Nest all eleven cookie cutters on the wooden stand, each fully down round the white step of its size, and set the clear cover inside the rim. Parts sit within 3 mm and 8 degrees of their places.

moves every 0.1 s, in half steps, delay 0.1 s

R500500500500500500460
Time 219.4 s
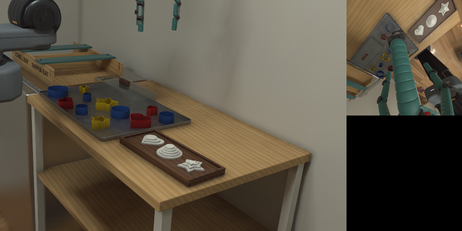C520 R487557589500600500559500419128e441481552

R493508507500500500460
R480520520500500500460
R463536534500500500460
R451548548500500500460
R442556556500500500460
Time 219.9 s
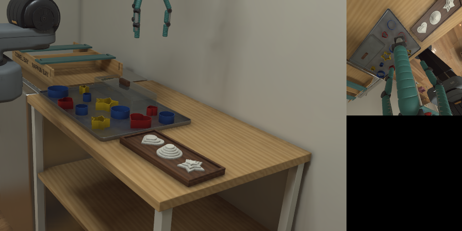C520 R480564596500600500559500419097e438481556

R439560559500500500460
R436560558500500500460
R438560557502500499468
R438560557
R439560559
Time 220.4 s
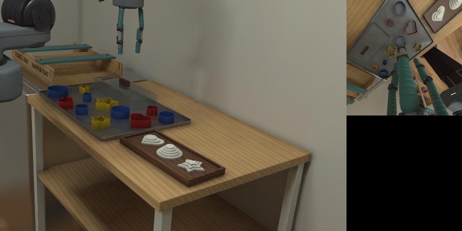C520 R464581612500600500559500419052e431484568

R437562560500498500500
R437562560
R437560560
R439560559
R439560559
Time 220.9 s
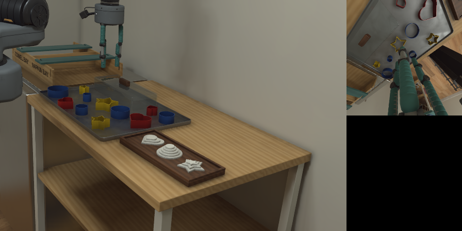C520 R447598629500600499560499420047e425493584

R439562559
R440564558
R443568558
R452566549
R462560537
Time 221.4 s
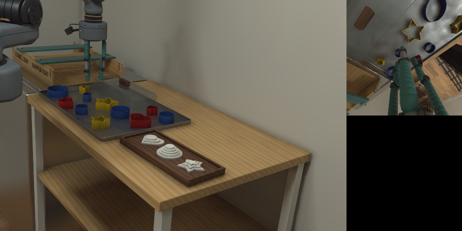C520 R431616644500600499560499420047e417507600

R478546524
R491530511
R498518504
R501510502
R500504500
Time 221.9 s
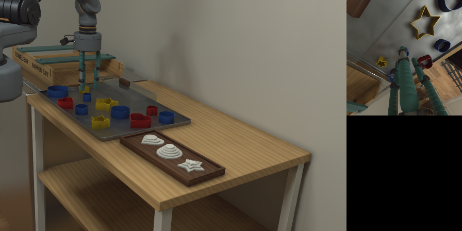C520 R428624648500600500560500420047e415513604

hold
R500500500
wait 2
R502512499
R503528498
R503536498
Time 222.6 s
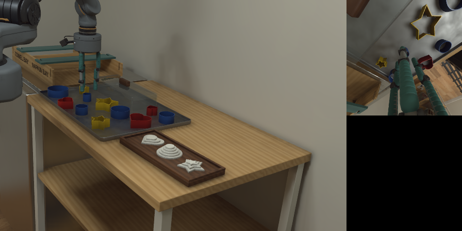C520 R428626647500600500560500420047e416514605

R502536499
R500526500
R500516500
R500508500
hold
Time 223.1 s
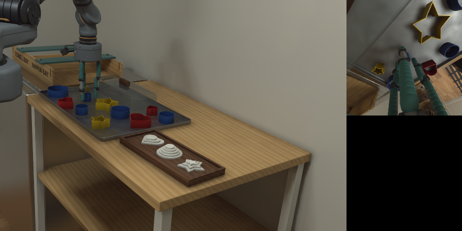C520 R428633647500600500560500420047e416519606

hold
R500500500500500500479
hold
hold
hold
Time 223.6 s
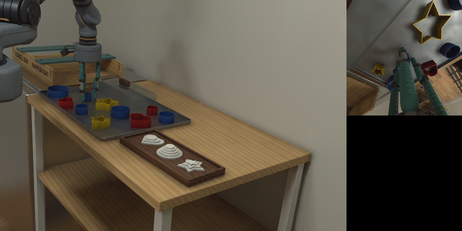C520 R428634647500600500560500420034e416519606

hold
hold
hold
R500500500500500500493
hold
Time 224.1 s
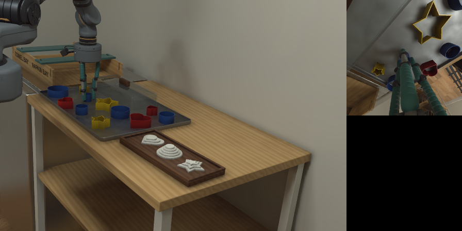C520 R428634647500600500560500420031e416519606

R500486500
R502464499500500500504
R515450479
R534448451
R552458428
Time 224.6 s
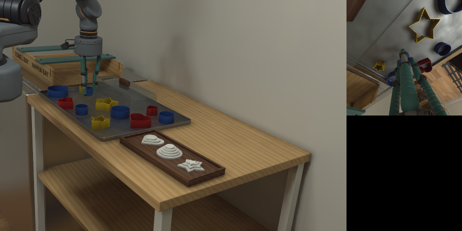C520 R432624642501600501560500420030e418509601

R561476417
R563490413
R563494413
R563494410
R563494410
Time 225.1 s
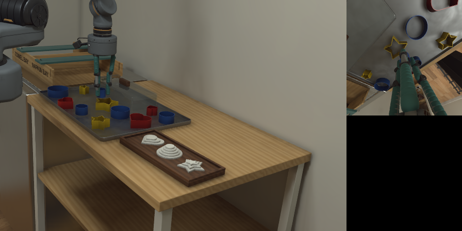C520 R448620618500600501560500420030e431499587

R565496412
R565496412498500501500
R563494413
R563494410
R563494410
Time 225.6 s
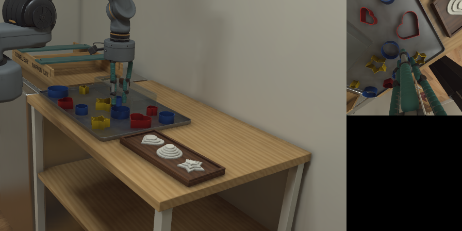C520 R466619594500600501560501420030e445494572

R563494410
R565494412
R563494413
R562496411
R563496413
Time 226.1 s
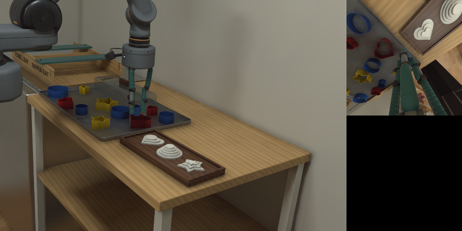C520 R482617569500600500560500420030e458492554

R565494412
R565494412
R565494412
R563496413
R559504421
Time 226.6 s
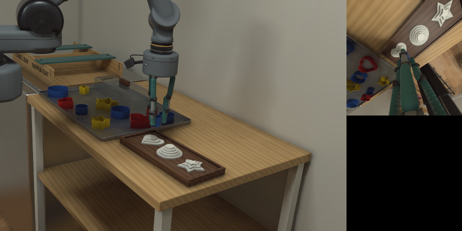C520 R500616545500600500560500420030e468493535

R550512432
R537516452
R519518474
R507514490
R503510498
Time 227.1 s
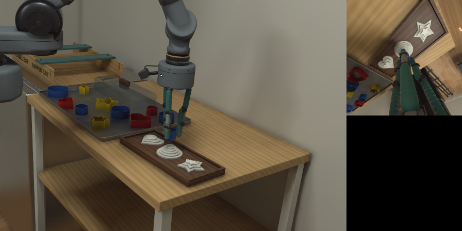C520 R508620533500600500560500420030e475497527

hold
hold
hold
R498514501501500502500
R500526500502500503500
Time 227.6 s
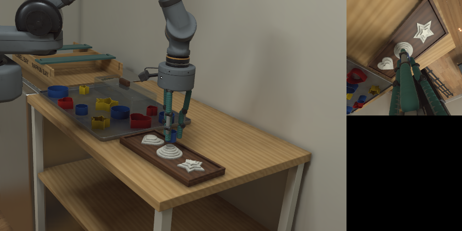C520 R507621533500600500560500420030e476498527

R502526499
R500520500
R498512501
R498508501
hold
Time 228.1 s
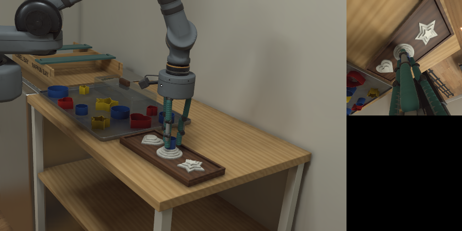C520 R508626533499600501560501420030e478501527

hold
R498508501500500503520
hold
hold
R503500500
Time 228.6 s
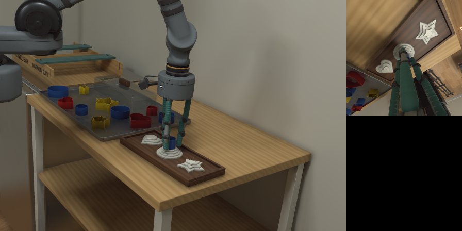C520 R508627533498600500560501420044e479502528

hold
hold
R500488500
R500468500
R491452514
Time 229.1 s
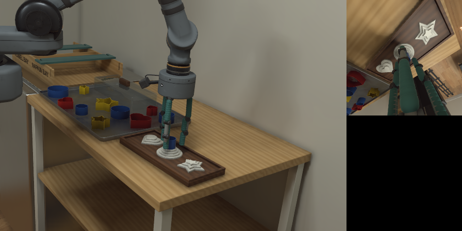C520 R508623533498600500560501420051e477500527

R474446539500502500500
R458458565
R446480583500504500500
R441498589
R439502590500504500500
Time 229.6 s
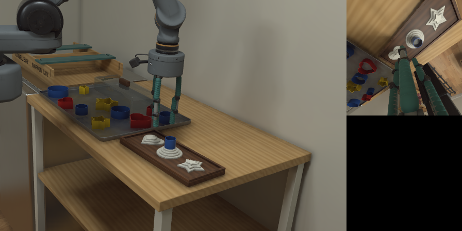C520 R497615551499600501558501418051e466492539

R439504590
R438504592500504500500
R441504592
R441504592500502500500
R439504590500504500500
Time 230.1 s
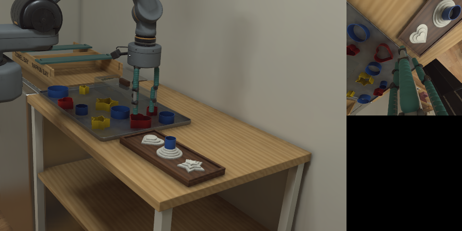C520 R480616576500600500555500417051e455492558

R439502590
R439502590502502499500
R439504590502504499500
R441504592
R442504591501502502500
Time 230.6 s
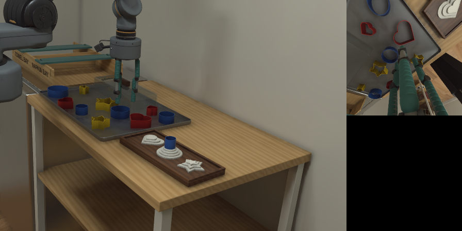C520 R464616601500600500552500415051e442494575

R441504592501504502500
R441504592502504499500
R441504592
R439504590502502499500
R441502592502504499500
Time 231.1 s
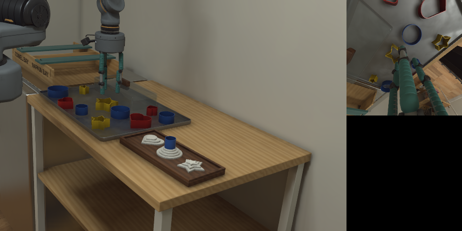C520 R448618627500600500550500413051e429501590

R442502591502504499500
R441504592502504499500
R439506590
R441506592502502499500
R441506592503504500500
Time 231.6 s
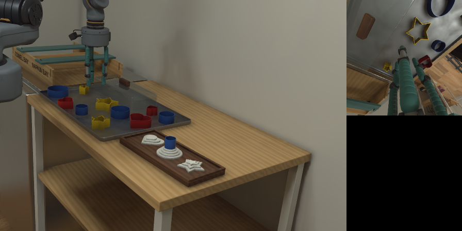C520 R432619652501600500546499411051e417514604

R446510586504504499500
R453516575
R468520555
R483522532
R496516515503502500500
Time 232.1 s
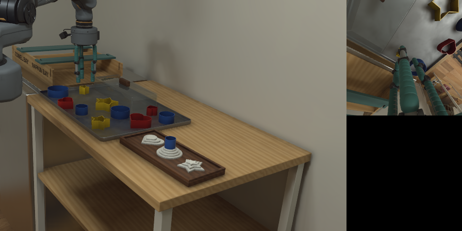C520 R421623668501600501545500411051e409533612

R500510507
R501506504
hold
hold
hold
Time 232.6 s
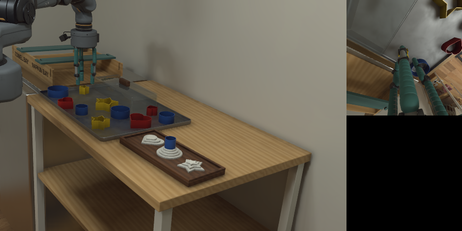C520 R421625669501600501544501410051e409535613

R500516500500498500500
R498532501
R498538501
R500530503
R500520500
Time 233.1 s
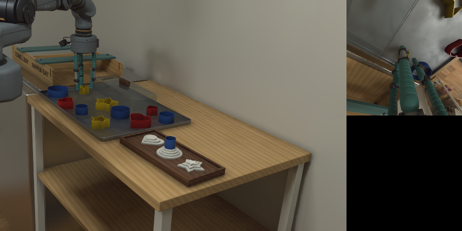C520 R421632669501600501545501411051e408541613

R501512502
R500506500
R500502500
hold
hold
R500500500499500498474
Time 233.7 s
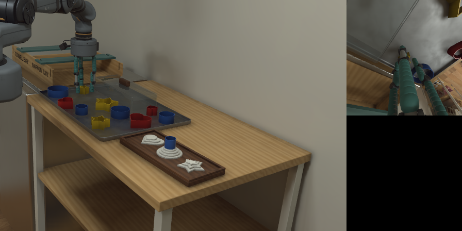C520 R421633669501600501545501411051e408542613

hold
R500500500500500500500
hold
R500500500
hold
